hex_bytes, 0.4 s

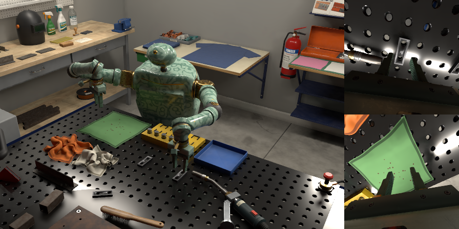R -397 875 1781, 0 100 0, -58 0 81, 42. L 45 970 1327, -1 100 0, -83 0 56, 43. Base. Camera 1026, 0 47 88, 100 -1 0

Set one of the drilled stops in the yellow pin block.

8008008008008008009EF7FC7EF93B8008008009C4800800800
